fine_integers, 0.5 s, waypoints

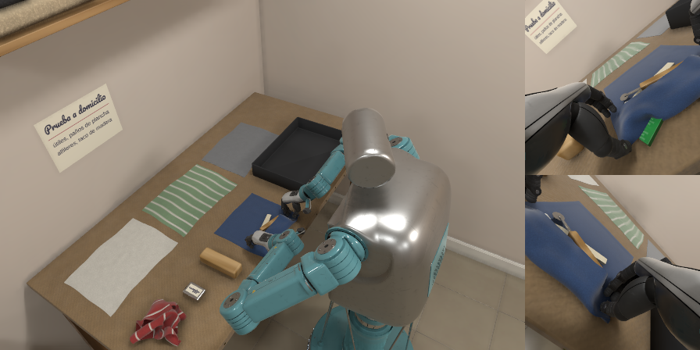R 413 -104 816, 0 0 -100, 100 0 0, 10, tips 15 34 124, 22 59 125, 4 60 125. L 415 109 828, 21 -10 -97, -98 -2 -21, 56, tips 15 -11 124, 21 -82 125, 4 -83 125. Base. Camera -122 808 2006, 43 -60 -68, -84 -55 -6
41255,-10363,81569,22212,22161,-10,1025,1519,3422,12439,2171,5930,12534,416,5965,12534,41543,10883,82829,-21699,21436,-3397,5624,1462,-1105,12405,2135,-8189,12534,412,-8268,12529,0,0,0

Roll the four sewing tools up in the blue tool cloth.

41188,-10357,81357,22224,22179,-38,1221,1570,3306,12421,2065,6045,12525,416,6064,12534,41559,10883,82812,-21700,21437,-3391,5689,1477,-1099,12401,2131,-8209,12535,417,-8234,12534,2,6,0
